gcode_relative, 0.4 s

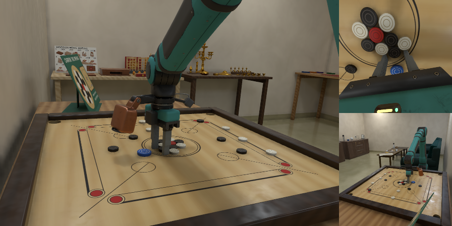R 783 -11 13, 0 0 -100, -96 -29 0, 45. Base. Camera 107 215 289, 91 -34 -23, -33 -94 5

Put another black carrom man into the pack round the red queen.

G91 G1 X6.3 Y37.4 Z21.4 A0.0 B0.0 C-3.0 S44.9
